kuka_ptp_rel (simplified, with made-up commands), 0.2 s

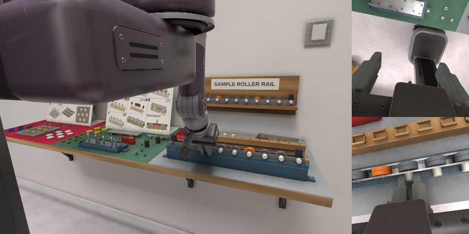R joints -11 37 80 75 9 -49 3, 395 -153 60, 61 0 -79, -1 -100 0, 12. L joints 13 8 21 125 0 25 -14, 332 253 310, 0 0 -100, 0 -100 0, 94. Torso joints 864. Base. Camera -197 -317 326, 88 40 -24, 41 -91 -4

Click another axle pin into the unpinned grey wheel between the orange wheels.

R: PTP_REL {A1 -0.18, A2 0.08, A3 0.04, A4 -0.07, A5 0.38, A6 -0.18, A7 -0.12}
R: GRIP(0.0)
